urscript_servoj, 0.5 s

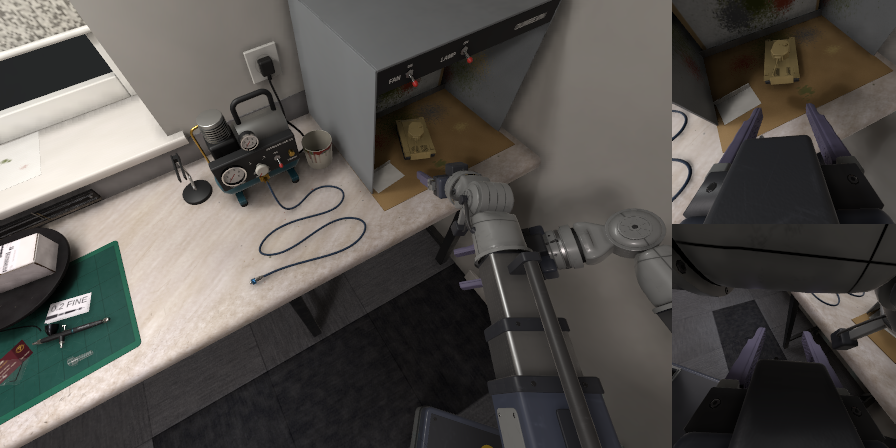R joints -30 71 89 57 -77 -82, 485 304 96, -21 82 -54, 97 25 0, 54. L joints 16 43 73 -9 -39 11, 719 380 76, 72 30 -62, 39 -92 0, 64. Torso joints 515. Camera 214 425 646, 47 22 -85, 29 -95 -8
servoj([-0.5218, 0.071, 0.089, 0.9876, -1.3461, -1.4262]) # right
rq_move(83) # right
servoj([0.2705, 0.043, 0.073, -0.1556, -0.6809, 0.1998]) # left
rq_move(50) # left
set_torso([0.515])

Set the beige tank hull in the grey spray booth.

halt
